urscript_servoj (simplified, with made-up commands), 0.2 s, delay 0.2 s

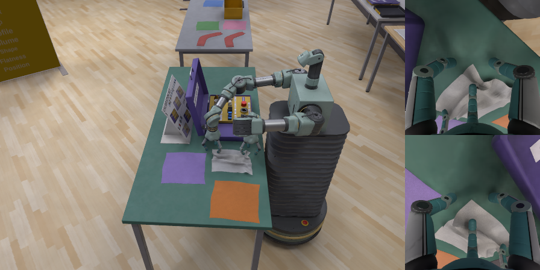R joints 89 -4 -110 60 -104 85 22, 554 61 21, -2 2 -100, -96 -26 1, 68, tips 0 -42 147, 36 21 147, -36 21 146. L joints 100 18 -124 131 -126 73 -113, 333 79 21, 3 1 -100, -89 45 -2, 68, tips 0 42 146, 36 -21 146, -36 -20 146. Torso joints 332. Base. Camera 475 1465 1354, 8 -75 -66, -100 -7 -4
right: servoj([1.5575, -0.0662, -1.9273, 1.0422, -1.8069, 1.4843, 0.3809])
right: rq_move(134)
right: set_thumb([0.000, -0.042, 0.147])
right: set_index([0.036, 0.021, 0.147])
right: set_middle([-0.036, 0.021, 0.146])
left: servoj([1.7442, 0.3154, -2.1615, 2.2923, -2.1952, 1.2778, -1.9656])
left: rq_move(133)
left: set_thumb([0.000, 0.042, 0.146])
left: set_index([0.036, -0.021, 0.146])
left: set_middle([-0.036, -0.020, 0.146])
set_torso([0.332])
set_base([0.000, 0.000, 0.0000])

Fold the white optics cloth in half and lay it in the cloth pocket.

right: servoj([1.5466, -0.0711, -1.9297, 1.0314, -1.8087, 1.4780, 0.3793])
right: set_thumb([0.000, -0.041, 0.147])
right: set_index([0.037, 0.021, 0.147])
right: set_middle([-0.036, 0.020, 0.147])
left: servoj([1.7370, 0.3099, -2.1719, 2.2880, -2.2106, 1.2714, -1.9750])
left: rq_move(132)
left: set_thumb([0.000, 0.042, 0.147])
left: set_index([0.037, -0.021, 0.146])
left: set_middle([-0.037, -0.021, 0.146])
set_base([0.000, 0.000, 0.0001])
